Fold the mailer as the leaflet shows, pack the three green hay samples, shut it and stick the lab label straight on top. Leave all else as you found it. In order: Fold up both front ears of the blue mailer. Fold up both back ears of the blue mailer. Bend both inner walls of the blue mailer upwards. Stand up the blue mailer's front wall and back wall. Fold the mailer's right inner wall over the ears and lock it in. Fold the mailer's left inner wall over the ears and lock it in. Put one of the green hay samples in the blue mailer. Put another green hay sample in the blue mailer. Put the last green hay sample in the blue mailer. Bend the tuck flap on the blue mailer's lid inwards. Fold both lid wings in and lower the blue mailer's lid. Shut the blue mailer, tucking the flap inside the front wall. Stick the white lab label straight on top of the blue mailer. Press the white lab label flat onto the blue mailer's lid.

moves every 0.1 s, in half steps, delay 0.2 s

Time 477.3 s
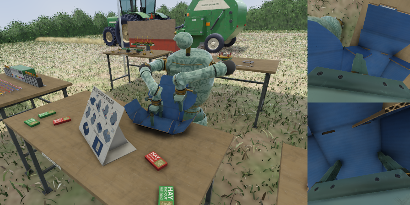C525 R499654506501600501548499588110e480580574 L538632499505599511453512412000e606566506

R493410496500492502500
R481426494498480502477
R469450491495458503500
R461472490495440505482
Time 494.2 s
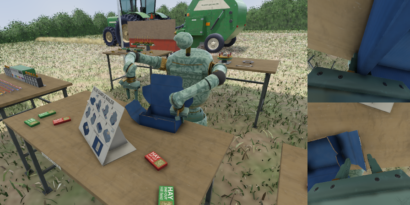C525 R458622527500600500411500545050e457561600 L540652499518592534411501545009e594581506

R452540524
R484556509
R502568498
R510562494
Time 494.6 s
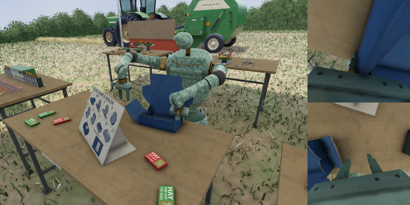C525 R443626535500600499411500545050e451563607 L540652499518592534411501545009e594581506

R521538488
R533508480
R542484478
R543472479
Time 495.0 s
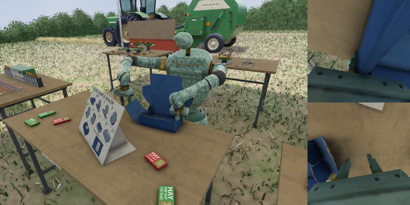C525 R446638534500600500411500545050e450569605 L540652500518592534411501545009e594581506

R546470475
R551472470
R558474468
R562478466
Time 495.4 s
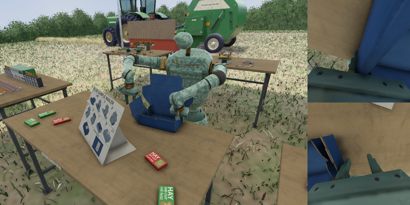C525 R455633529500600500411500545050e454566601 L540652500518592534411501545009e594581506

R567484465
R567490463
R565502465
R561512466
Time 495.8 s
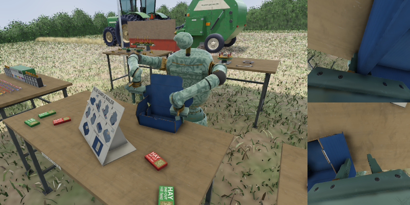C525 R469628522500600500411500545050e460564594 L540652500518592534411501545009e595581506

R549526474
R539538480
R526548493507500497500
R515554507515500495500
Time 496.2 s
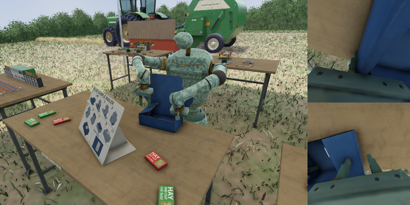C525 R481632516500600500411500545049e467565586 L540652500518592534411501545009e595581506

R512554521524500491500
R512550529529500488497
R511546533531502488500 L505512505506502491500
R509542533534502487489
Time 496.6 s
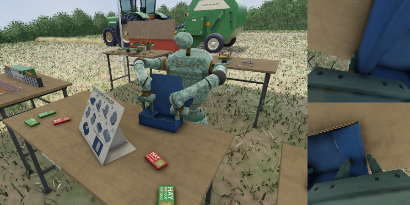C525 R485642518504599513411498545050e470571581 L540652500518592534411501545009e595581506

R507538532532500486500
R506534530527500487487
R499522522516500491500
R499518514509500496490
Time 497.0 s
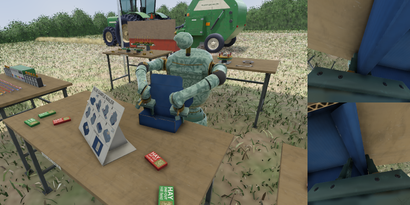C525 R487649524514593534411497546031e476579576 L540652500518592534411501545009e594581506

R493516513504498499490 L505512505
R491516512504498501490
R489516512504498501490
R489516514504498501490
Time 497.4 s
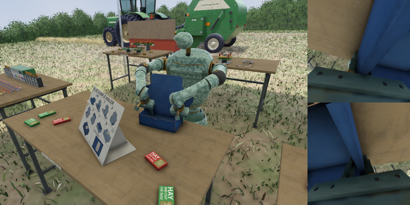C525 R487650526520591536411501546025e476581576 L540652500518592534411501546009e594581506

R489516512505498503490
R492516510505498505490
R492516510505498505490
R492516509505498505490
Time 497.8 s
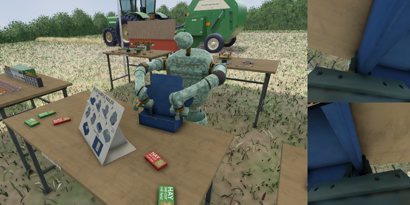C525 R486650526522591535411503546020e475582577 L540652500519592534411501546009e594581506

R492516509505498505491
R494516509505498505491
R494516507505500505492
R496516507505500505493
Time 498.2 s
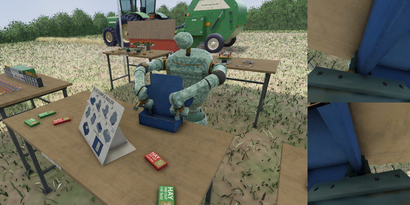C525 R486650526521591536411503546015e474582577 L540652500519592534411501546009e594581506

R497516505503498505494
R499514504502498502495
R499514504502498500495
R499512504502498500495
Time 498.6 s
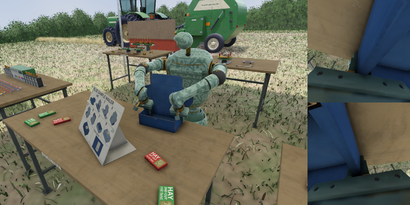C525 R485650527520591537411501546009e475582576 L540652500519592534411501546009e594581506

R499508504
R499502504
R500496502
R498492502
R498490502
hold
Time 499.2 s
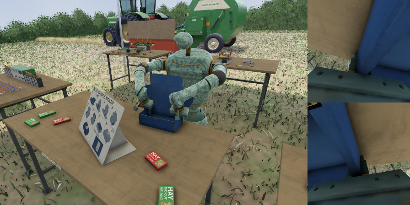C525 R485650527520591537411501546009e475581576 L540652500519592534411501546009e594581506

hold
hold
R500502502502498500507
R502508502502498502500
R502512502
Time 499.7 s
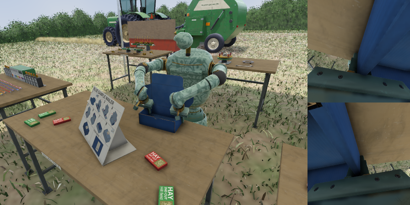C525 R485649527519591537411500546009e475581576 L540652500518592534411500546009e595581506

R501514504
R501520504503498505500
R501526506503498505507
R501526506
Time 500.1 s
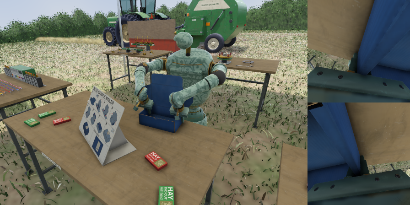C525 R485650527519591537411500546010e475581577 L540652500519592534411501546009e594581506

R501522504503496505507
R501518504
hold
hold
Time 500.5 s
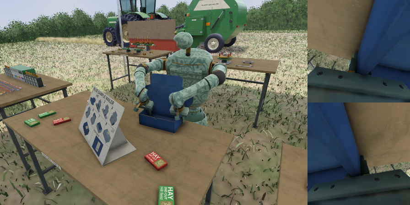C525 R485653528518591537412499547011e474582577 L540652500519592534411501546009e594581506

hold
R501520504
R503524507505498503500
R503528507
R502530509
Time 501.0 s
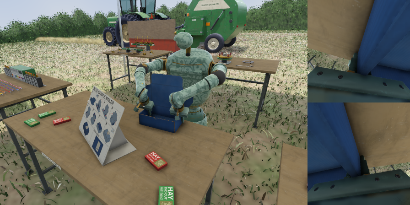C525 R485653527518591536411499546011e474582577 L540652500519592534411501546009e594581506

hold
hold
R504528509
R505522507508496500510 L503506503506500493511
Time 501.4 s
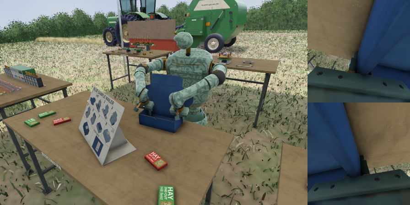C525 R485653527517592536412498547010e474583577 L540652500519592534411501546009e594581506

R503508505507496497506 L500494500507500495500
R503492503505498497512 L497476497505500497524
R502474498503498497500 L494456490498500502500
R498446491496498501521 L491434486490500506509e509450506
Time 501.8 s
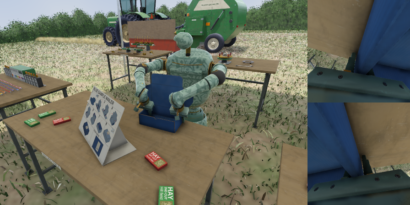C525 R485653527518592536411499546017e474582577 L540651500519591536411501546033e594581506

R491420484484498509500 L488420479481500512500
R487408477474500515507 L485416474472500514507
R483406466466500517500 L482416468468500518500
R484406462461500518511 L480416469468500518509
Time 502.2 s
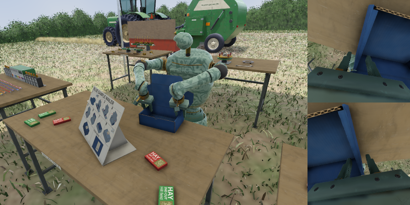C525 R484640524514595528411500545049e473575579 L537637496513596526411500546050e596572507

R490404461463500519500 L477414473468500516500
R496426471474500515500 L479432483477500511500
R499466487489500506500 L490468492489500506500
R499494496
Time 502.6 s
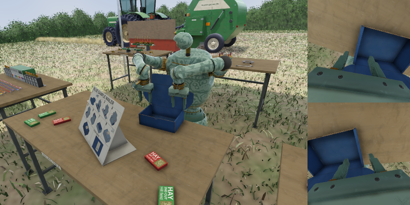C525 R481620516501600503411500546060e469561586 L533618490502600502411500546060e601560509

hold
hold
hold
L502500502
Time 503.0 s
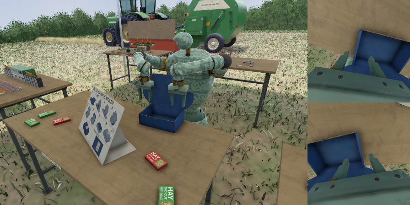C525 R481618515500600500411500546060e470559587 L532617489500600500411500546060e601558510

R502502502 L503502505
hold
R501500504
hold
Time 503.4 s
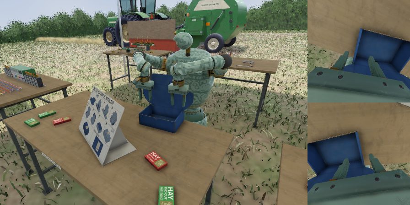C525 R481618515500600500411500546060e470559587 L532617489500600500411500546060e602558510

hold
R455498529 L547508480502522498528
R409498560500502500500 L595516457507544497532
R396498582 L619518450507554495500
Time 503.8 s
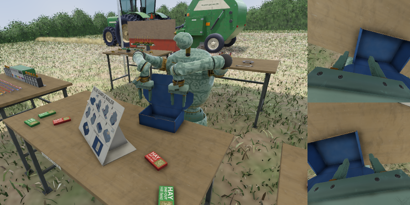C525 R481618516500600500411500545060e469559587 L533617489500600500412500548062e602558510

R410498595500502500500 L620518454506554493500
R433498612500502500500e442486608 L622518455506554493500
R455498623502502500500 L620518456506554493500
R474498631502504500500 L622518457504552491500
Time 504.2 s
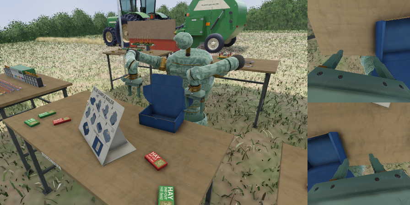C525 R460618534500600499412500547060e456558604 L558621479505600503437500578092e619559507

R483500634 L622518455502552490500e572516505
R485500634e470526629 L620518454502554490500e572526505
R487500634502502498500e474550629 L623520453500554490500e570528509
R487500634502504498500e484566630 L621520452500554490500e569528511
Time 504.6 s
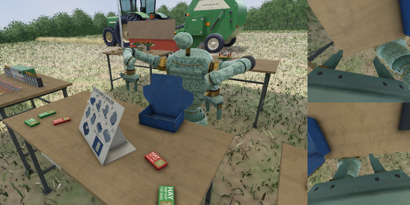C525 R454618561500600499413500549060e446557630 L584625469512599503472500596092e635561508

R485498634e497574628 L621518452500554490500e567532512
R485498634502502500500e509584621 L621518452500554490500e564534516
R486498632502502500500e522588615 L621518452498552491500e561534519
R486500632502504500500e534592606 L619518452496552491500e560534523
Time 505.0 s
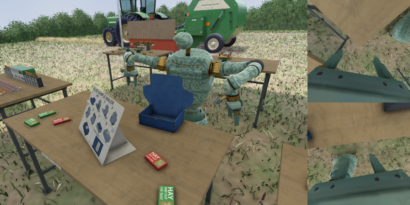C525 R450618590500600499414501550060e442570658 L610630459518598498512500599092e650568510

R488500624e542582591 L619516450494554490500e558534525
R495500581504502501500 L619516450493554492500
L622518448493554492500
L620522448494552490500
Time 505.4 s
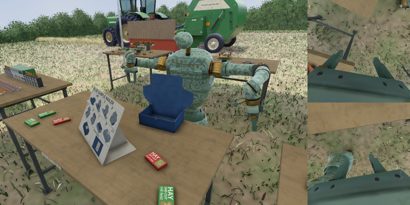C525 R447618616500600498415501552060e449589682 L635633449521597487549501587092e663575515

L611518452496550491500
L568508472497530495500
L525500489497510497500
R498500502 L503498497
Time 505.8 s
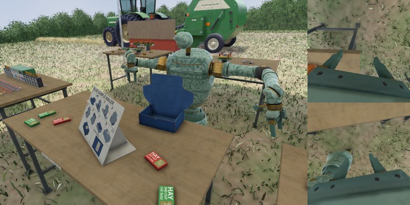C525 R447618617500600500415500552060e450591684 L659638440519595477577500564092e671580521

L500498498498500500500
hold
hold
hold
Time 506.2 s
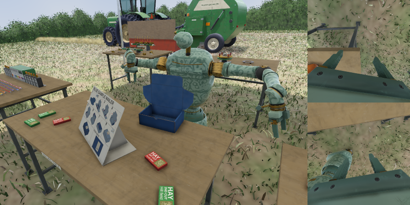C525 R447618617500600500415500552060e450591684 L660638439519595476578500562092e671581521

hold
R498498500 L498498500
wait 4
B502502496
B505506488
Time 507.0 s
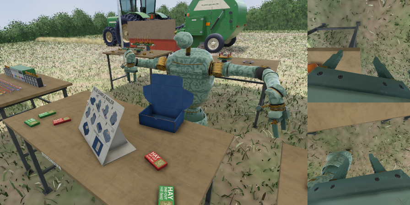C525 R447617617500600500415500552060e450591684 L659637439519595476578500562092e671581521

B509511479
B512516471
B516519464
B519522457
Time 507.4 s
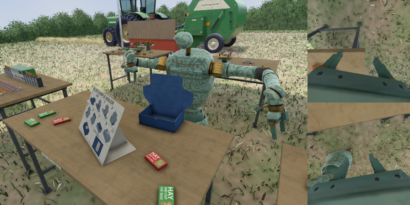C525 R447618619500600500416500555060e453591685 L654637434519595475580500560092e669581515

B522526450
B524529445
R502498500 L502500500 B526530441
B527531438
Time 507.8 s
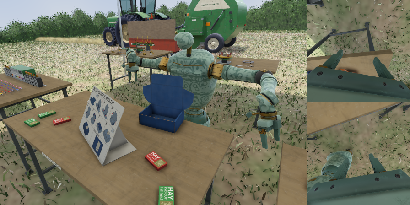C525 R449618624500600500424500565060e463591689 L631637415515595473587500549092e656581494

B529533435
B529534434
B529533435
B529533436
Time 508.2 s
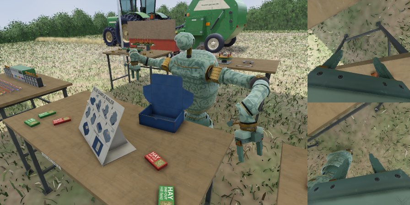C525 R454617632500600500437500578060e480591694 L595637393510595470595500532092e633581466

B527531439
B525530442
B523527447
B521524453
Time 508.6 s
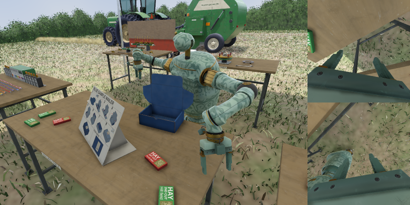C525 R461617639500600500453500588060e498591694 L553638377504595469599500514092e605581442

B518521459
B515518466
B511514474
B507509482
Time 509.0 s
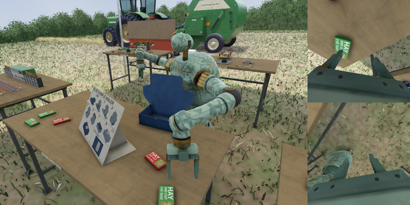C525 R466618643500600500466500594060e511591693 L519638371500595469600500499092e580581427

B503505491
hold
hold
hold
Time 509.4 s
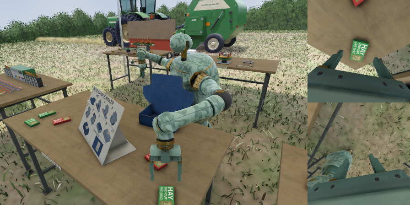C525 R469617645500600500472500596060e516591692 L506637370498595469600500493092e570581423

hold
L501526484
L501550467500500500497
L499556465
